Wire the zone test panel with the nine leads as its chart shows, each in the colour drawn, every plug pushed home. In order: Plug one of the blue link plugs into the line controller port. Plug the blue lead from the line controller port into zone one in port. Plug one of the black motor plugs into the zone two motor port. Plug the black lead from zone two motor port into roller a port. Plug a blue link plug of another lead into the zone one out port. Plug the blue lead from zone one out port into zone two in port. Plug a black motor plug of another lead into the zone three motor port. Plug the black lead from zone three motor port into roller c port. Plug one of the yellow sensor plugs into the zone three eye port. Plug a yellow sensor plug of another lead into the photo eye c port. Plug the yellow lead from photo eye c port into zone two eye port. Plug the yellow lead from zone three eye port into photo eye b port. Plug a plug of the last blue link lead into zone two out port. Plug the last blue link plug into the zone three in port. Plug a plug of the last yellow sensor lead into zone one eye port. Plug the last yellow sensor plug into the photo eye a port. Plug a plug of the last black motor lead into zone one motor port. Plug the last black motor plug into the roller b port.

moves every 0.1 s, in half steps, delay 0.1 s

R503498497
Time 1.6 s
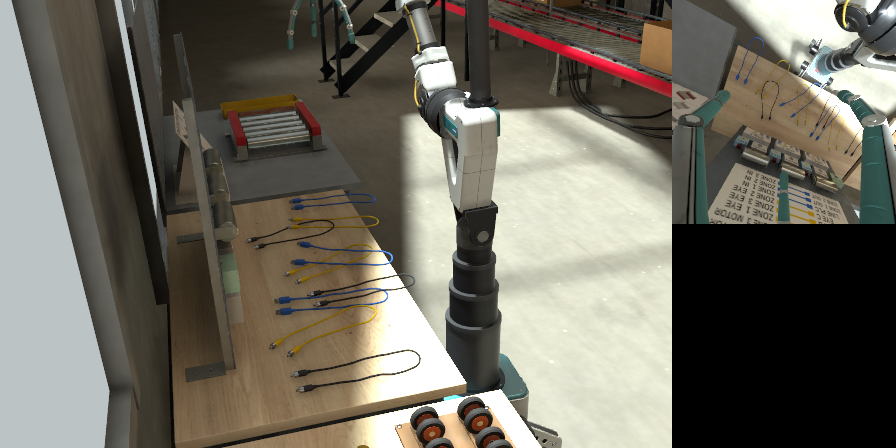C525 R487592751500600500515500401175t500404700i583548700m417548700e552560797

R503494497t500506500i495497500m505497500
R504488498t500512500i490494500m510494500
R504486498t500512500i490494500m510494500
Rt500511500i491495500m509495500
Rt500511500i490495500m510495500
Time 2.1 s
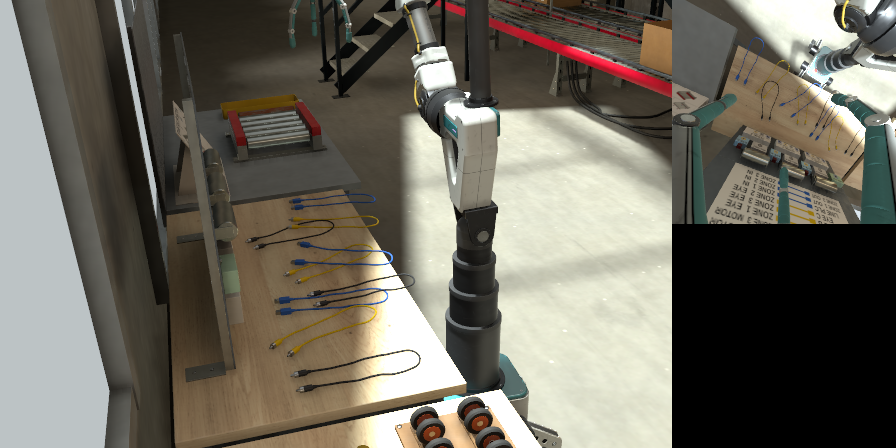C525 R487590751500600500515500401153t500417700i572542700m428542700e552560797

Rt500511500i491495500m509495500
Rt500511500i491495500m509495500
Rt500511500i491494500m509494500
Rt500511500i491494500m509494500
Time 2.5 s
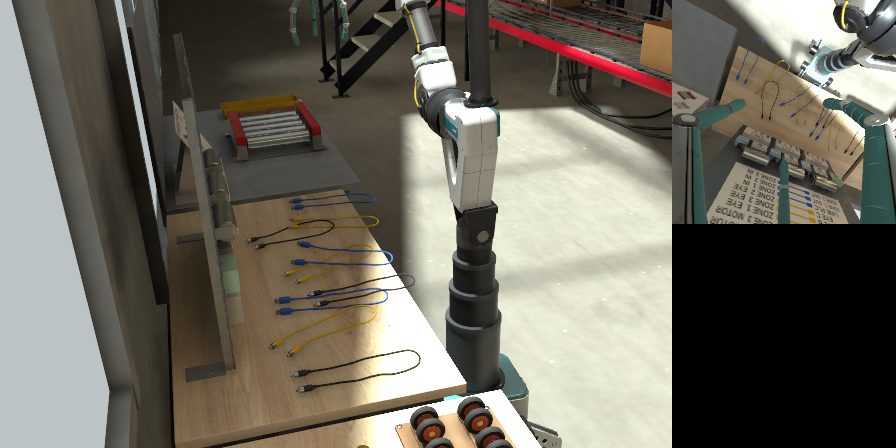C525 R487590751500600500515500401125t500432700i560535700m440535700e552560796

Rt500511500i490494500m510494500
R505496496t500511500i490495500m510495500e493506509
R507496495t500511500i490495500m510495500e493506509
Rt500512500i490494500m510494500
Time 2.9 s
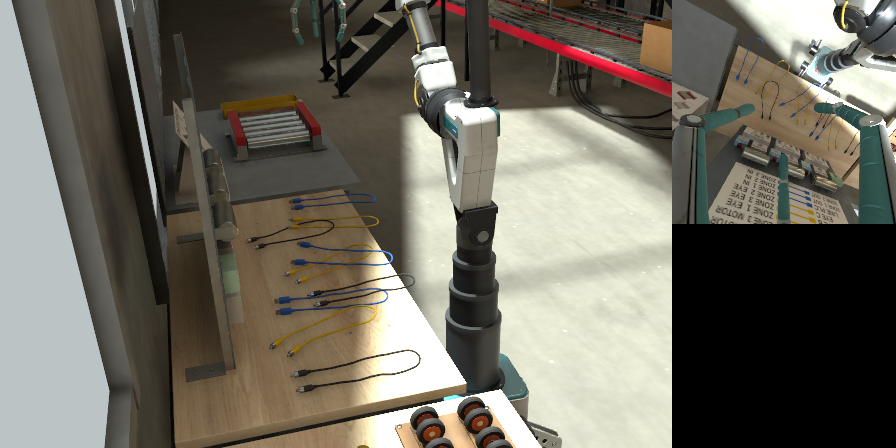C525 R487590751500600500515500401096t500447700i548528700m452528700e551560797

Rt500512500i490494500m510494500
Rt500512500i490494500m510494500
Rt500512500i489494500m511494500
Rt500512500i489494500m511494500
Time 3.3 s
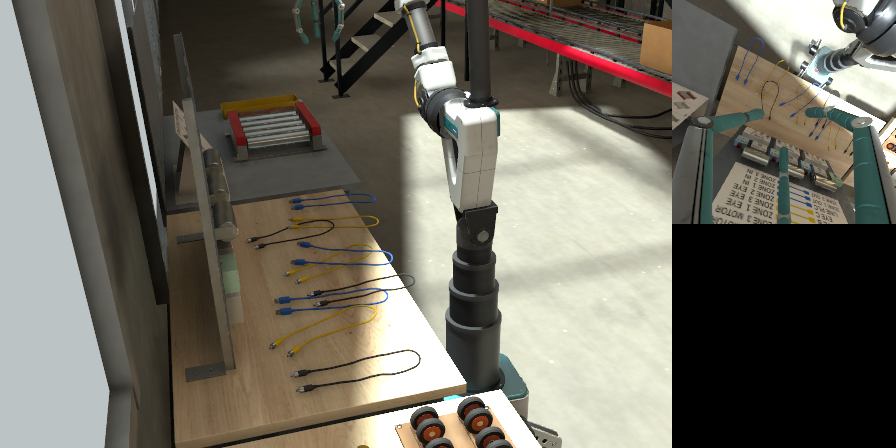C525 R488590750500600500515500401065t500463700i535520700m465520700e551560797

Rt500513500i489494500m511494500
Rt500513500i489494500m511494500
Rt500506500i490494500m510494500 B495502501
Rt500504500i495497500m505497500 B484507503
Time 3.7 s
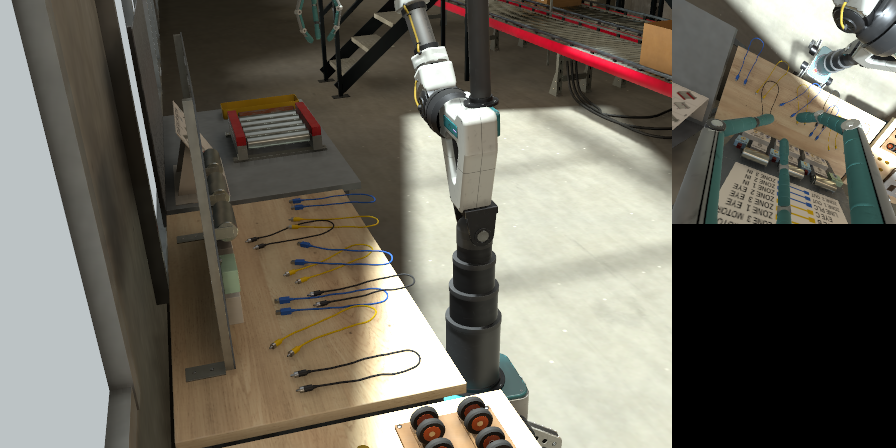C525 R488590750500600500515500401032t500480700i521512700m479512700e552560797

Rt500503499i497498499m503498499 B471513505
Rt500501500i499499500m501499500 B460518507
B451522509
Rt500499500 B444524511
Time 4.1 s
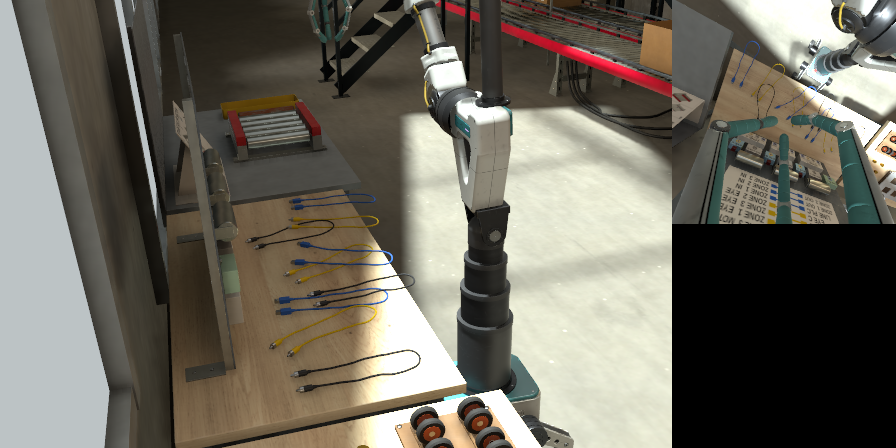C525 R501590746500600500517499401024t500482700i516509700m484509700e566560791

B441525512
B440525511
R502498504 B442525510
B446523510
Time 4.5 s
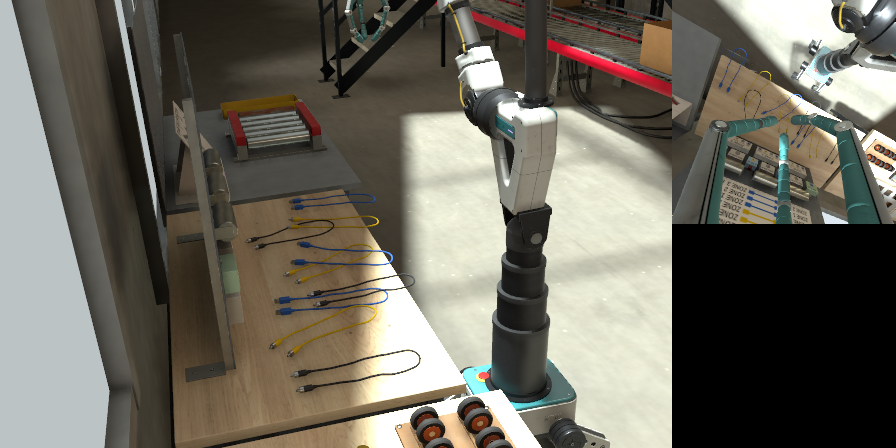C525 R526590735500600500520500402024t500482699i516509700m484509700e589560784

B454519509
B463515507
B475511504
B488506502
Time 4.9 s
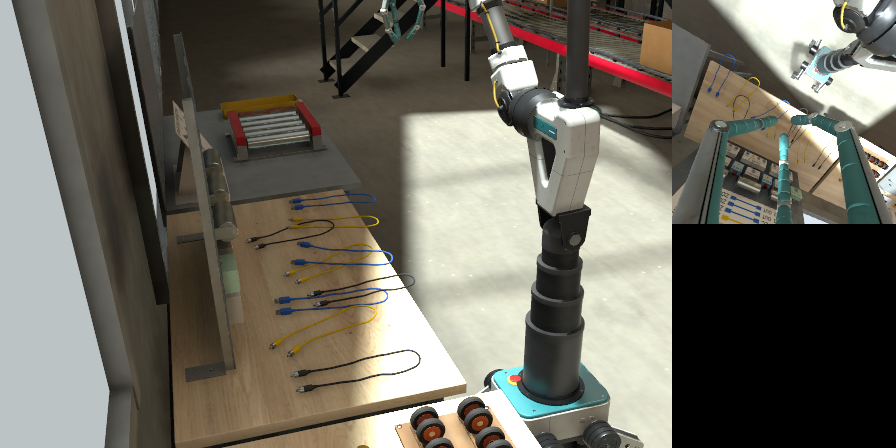C525 R544590729500600500523500403024t500482699i516509700m484509700e604561781

hold
hold
hold
hold
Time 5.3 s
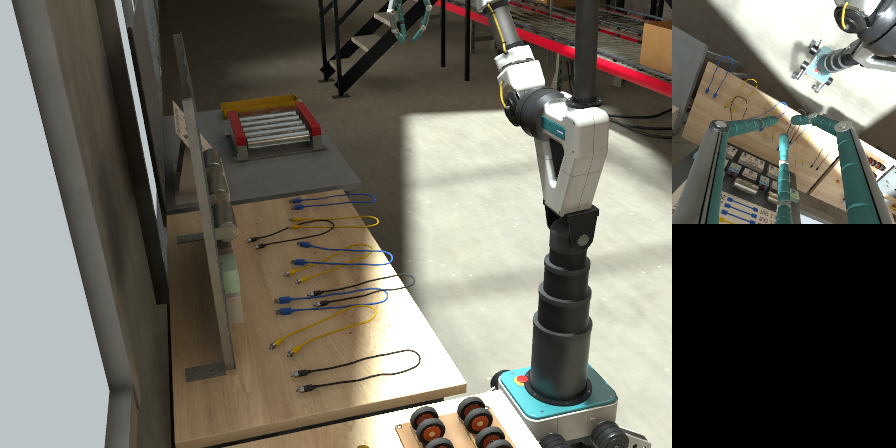C525 R545590729500600500523499403024t500482699i516509700m484509700e605561781

hold
hold
hold
hold
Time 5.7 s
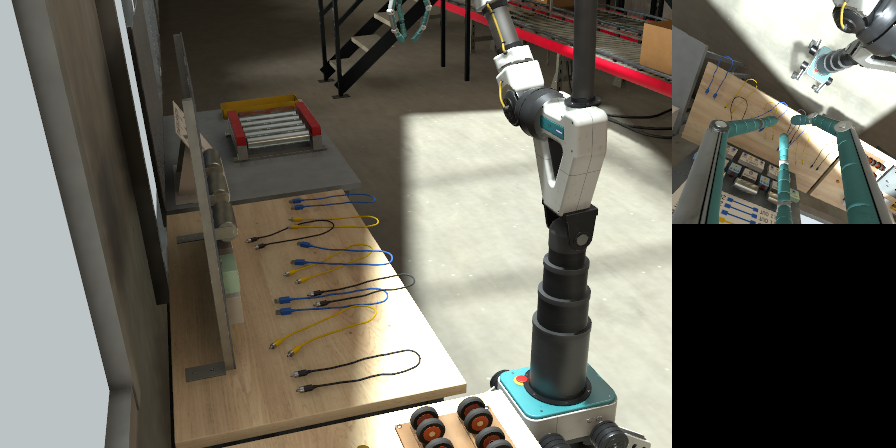C525 R545590729500600500523500403024t500482699i516509700m484509700e605560780

hold
hold
R503504497
R501516497e495520504
R499534498e493538505
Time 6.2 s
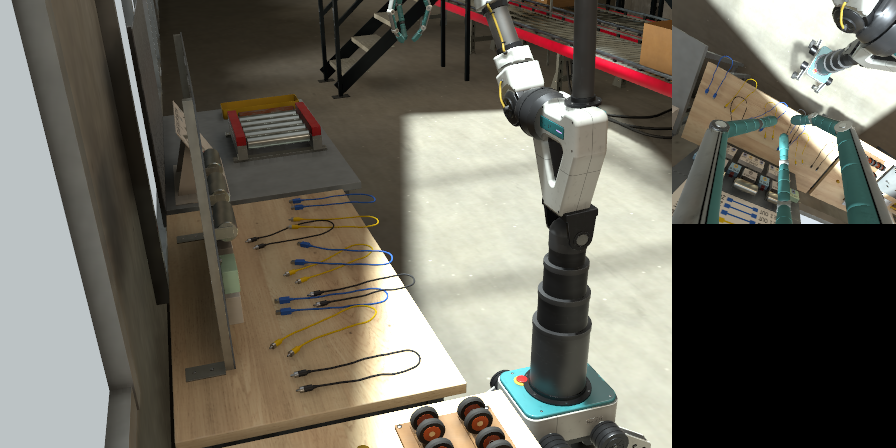C525 R545590729500600500523500403024t500482699i516509700m484509700e605561780

R497550499e493554505
R497564497e494560507
R500568496e497562508
R503566497501500497500e497562508
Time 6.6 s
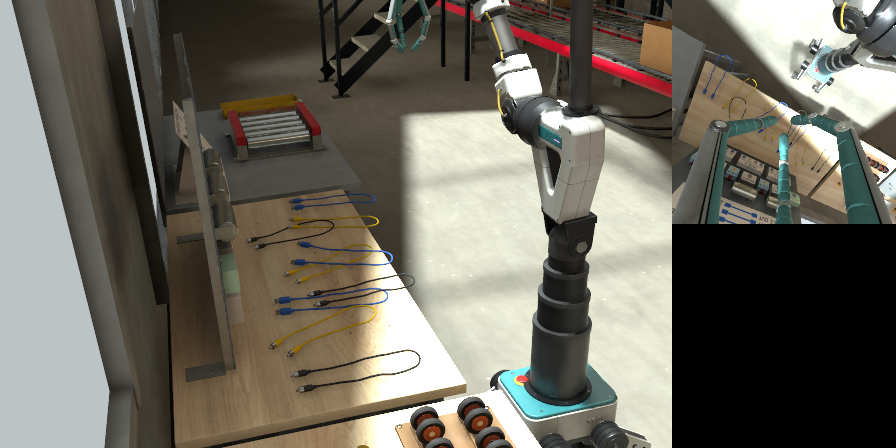C525 R544599729500600500523500403024t500482699i516509700m484509700e605570781

R503558497e495558504
R501552497e495556504
R503548497500500500500e497554503
R504546498e498556505
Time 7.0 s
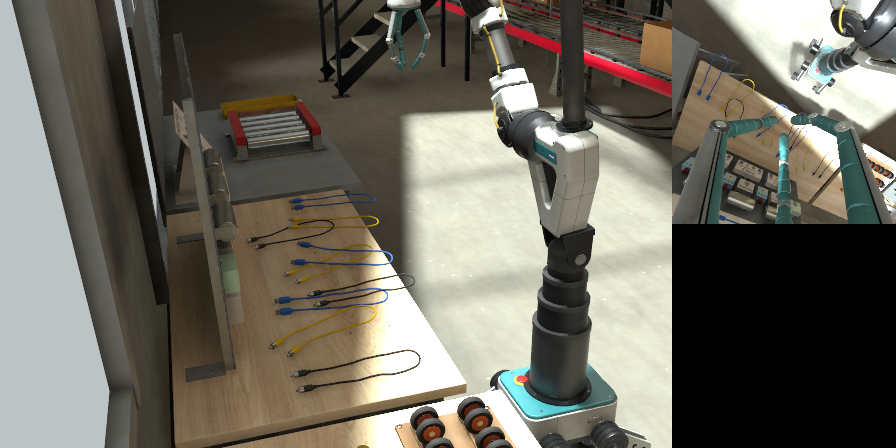C525 R544610729502600500523500403024t500482699i516509700m484509700e604579781

R506548498e500556506
R506548500e500556506
R508540499e502554504
R511524500501500502500e501546502
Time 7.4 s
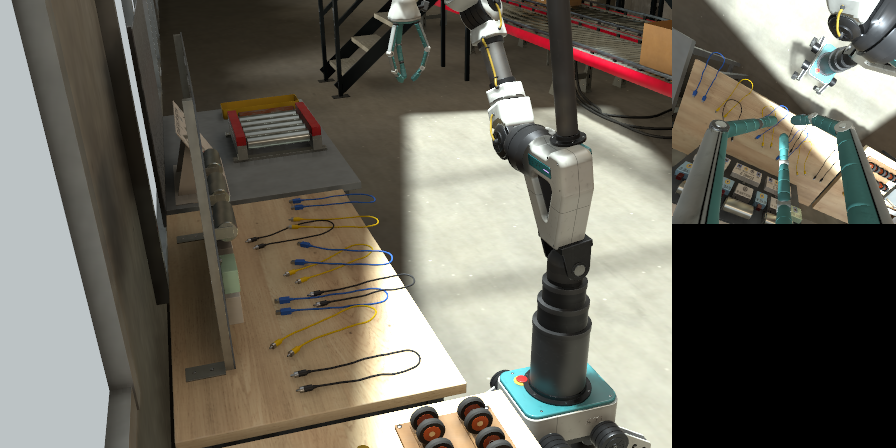C525 R544618729501600500523500403024t500482699i516509700m484509700e604587781

R510508498e501528502
hold
hold
hold
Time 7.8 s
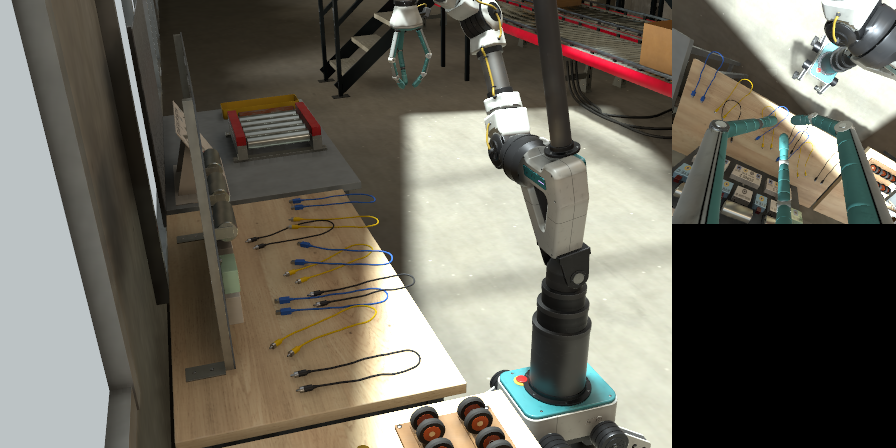C525 R545620729500600500523500403024t500482699i516509700m484509700e605590780

hold
hold
hold
R504498500498500501500
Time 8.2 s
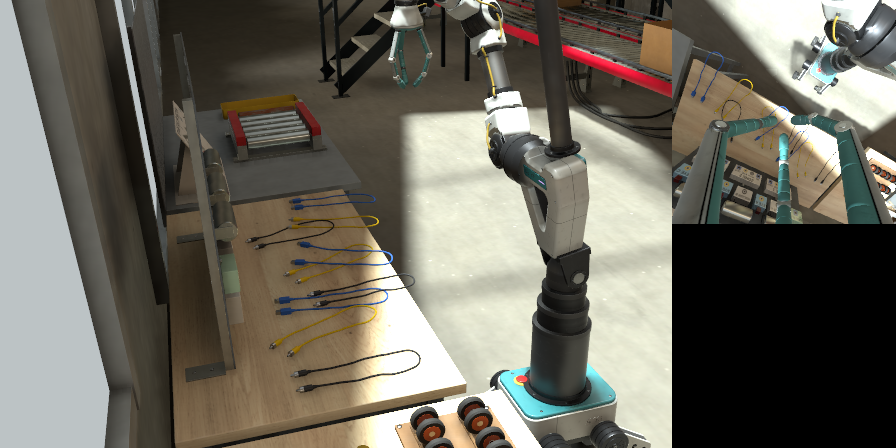C525 R545620729500600500523500403024t500482699i516509700m484509700e605590780

R504500509
R505502522496500502500
R504506535494502502500e514520533
R503510549491502504500e521526546
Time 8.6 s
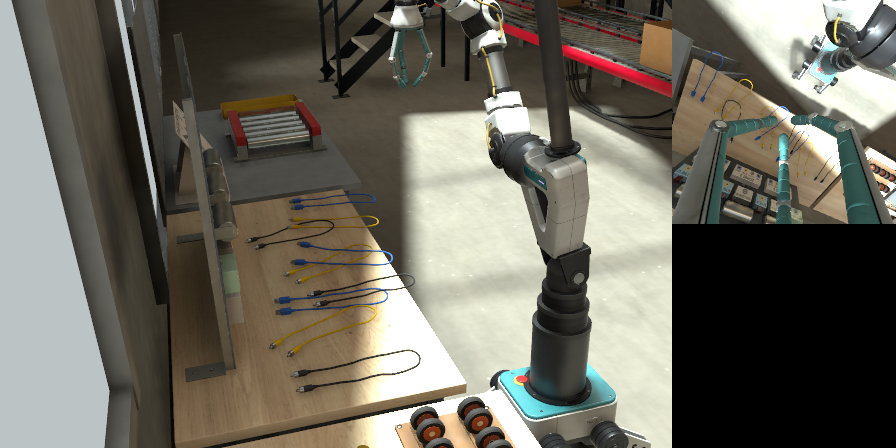C525 R546621732500600498523498403024t500482699i516509700m484509700e606592783

R503516561488502503500e527534556
R504522574486500503500e530544568
R505530582484498504500e529556577
R504540589481498506500e530568583
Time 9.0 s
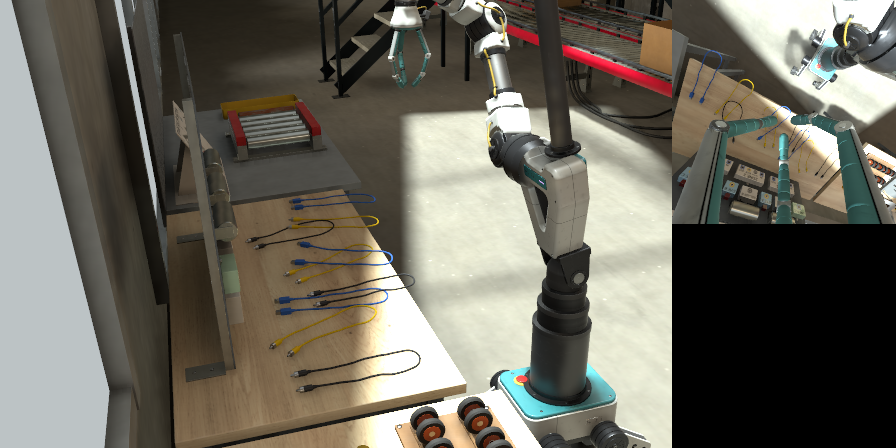C525 R546624743498600490522491403024t500482699i516509700m484509700e611598793

R504552589478494505500e530580589
R503564587476492505500e526592591
R501578582476488504500e520604591
R498590570474484504500e513616590
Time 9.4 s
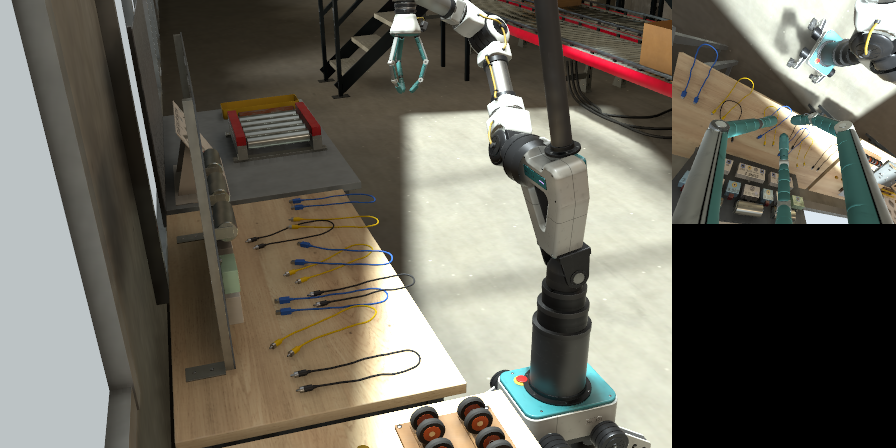C525 R546634757496597477526479406024t500482699i516509700m484509700e616612808

R494602554474478504500e503628585
R490610534473474507500e489638580
R485616511473468507500e472644570
R481618484473460509500e457646559
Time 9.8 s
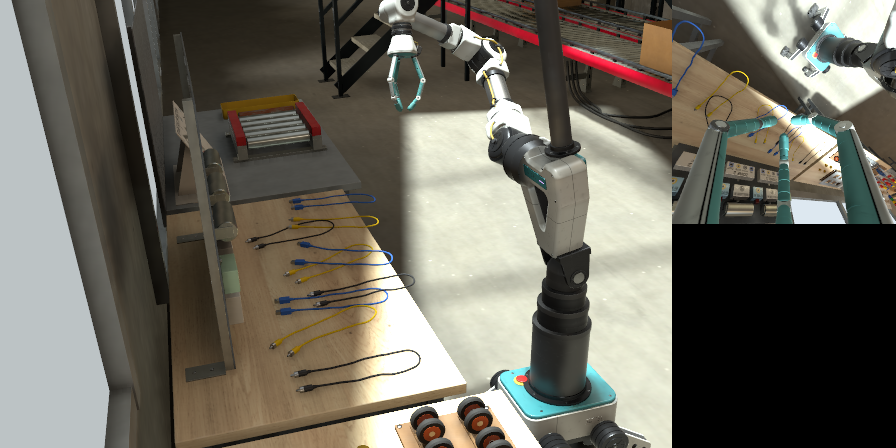C525 R544652764497592460540465415024t500482699i516509700m484509700e616634821

R478618457474454511500e439650547
R476614430475448512500e422644532
R470610415483450516500e407636516
R453610411496456521500e399616500
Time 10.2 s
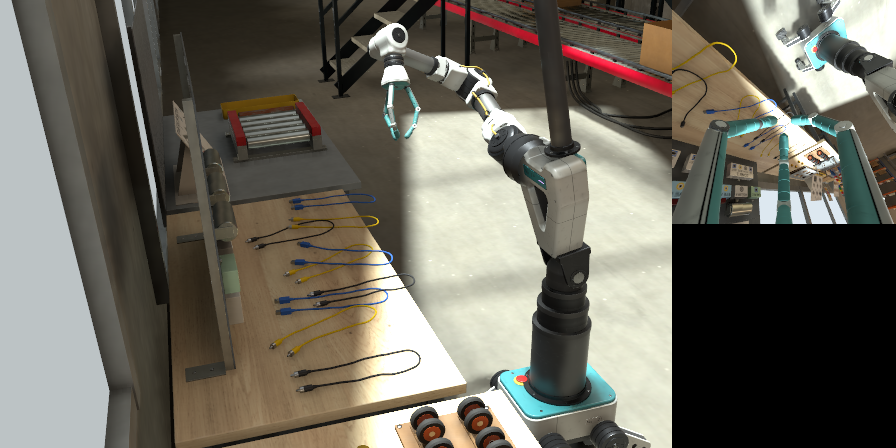C525 R540671754504585447563457435024t500482699i516509700m484509700e604657827

R433610415509466527500
R419606414518472534500
R414594410522472538500e394558468
R413580404526472543500e402528462
